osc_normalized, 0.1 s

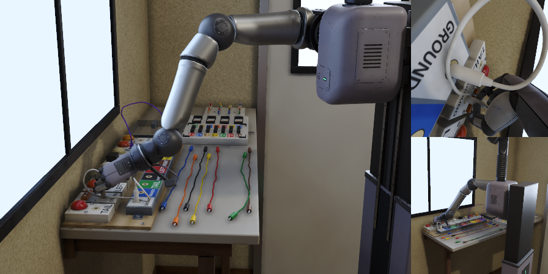R 641 -47 42, 51 -58 -64, 76 65 1, 1, tips 13 29 90, 15 48 92, 6 38 53, -8 36 47. Base. Camera 586 1248 543, -14 -95 -28, -99 15 0

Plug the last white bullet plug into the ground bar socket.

[0.000, 0.000, 0.000, 0.000, 0.000, 0.000, 0.86, -0.001, -0.008, 0.000, -0.007, 0.014, 0.001, 0.000, 0.000, 0.000, 0.000, 0.000, 0.000, 0.000, 0.000, 0.000]
